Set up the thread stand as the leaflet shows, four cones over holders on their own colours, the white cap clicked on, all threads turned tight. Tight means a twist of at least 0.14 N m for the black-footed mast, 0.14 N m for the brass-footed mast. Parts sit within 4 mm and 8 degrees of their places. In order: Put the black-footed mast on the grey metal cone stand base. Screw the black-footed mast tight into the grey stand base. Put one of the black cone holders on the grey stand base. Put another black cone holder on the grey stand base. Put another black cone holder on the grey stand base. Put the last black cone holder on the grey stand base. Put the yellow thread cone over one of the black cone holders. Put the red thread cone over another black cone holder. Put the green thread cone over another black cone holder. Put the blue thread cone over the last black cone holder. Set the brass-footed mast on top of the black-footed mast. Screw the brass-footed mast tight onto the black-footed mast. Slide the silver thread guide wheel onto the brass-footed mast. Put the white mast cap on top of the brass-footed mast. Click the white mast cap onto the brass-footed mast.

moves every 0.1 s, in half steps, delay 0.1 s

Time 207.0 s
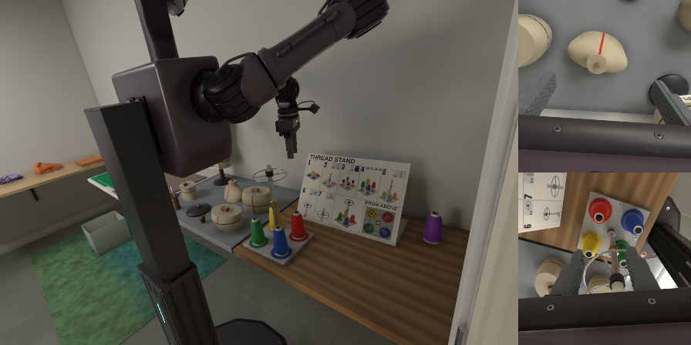C522 R524574456500600500465500406055e555481392 L434594569500600500428500569110e373501535

R588510481
R564504486
R535500492
R511498496
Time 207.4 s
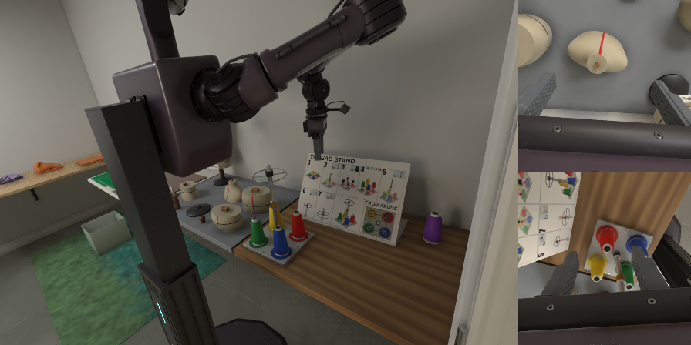C522 R545576452500600500465500406060e556485381 L434594569500600500428500569110e373501535

hold
hold
hold
hold
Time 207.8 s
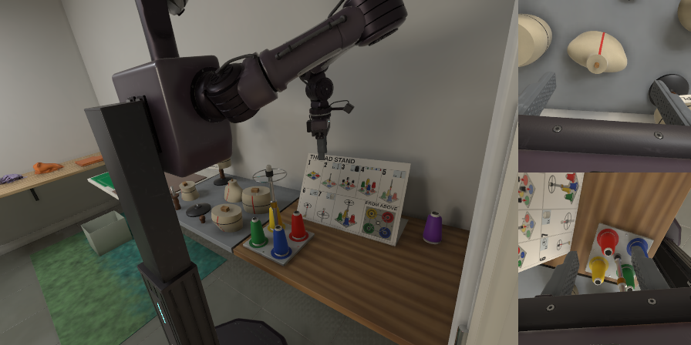C522 R546576452500600500465500406060e556485381 L434594570500600500428500569110e373501535

hold
hold
hold
hold
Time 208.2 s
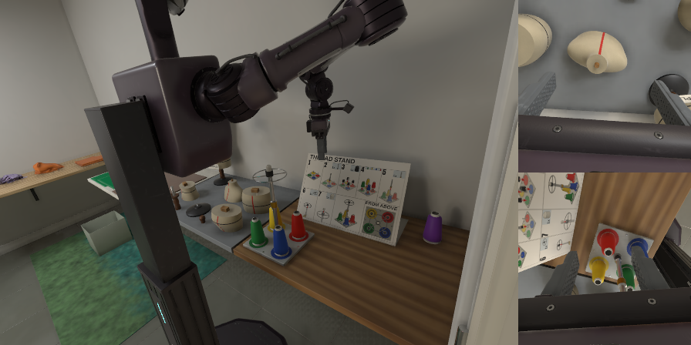C522 R546576452500600500465500406060e556485382 L434594570500600500428500569110e373501535

hold
hold
hold
hold
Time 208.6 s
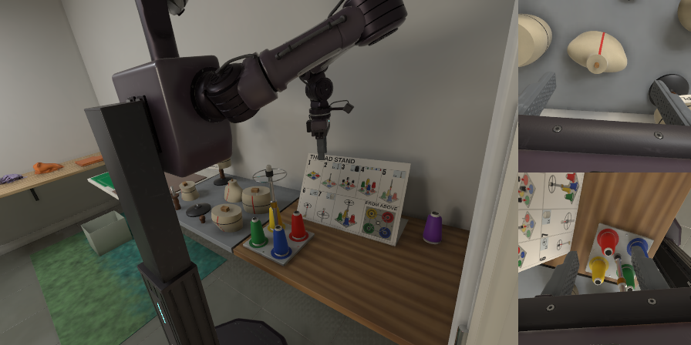C522 R546576452500600500465500406060e556485382 L434594570500600500428500569110e373501535

done
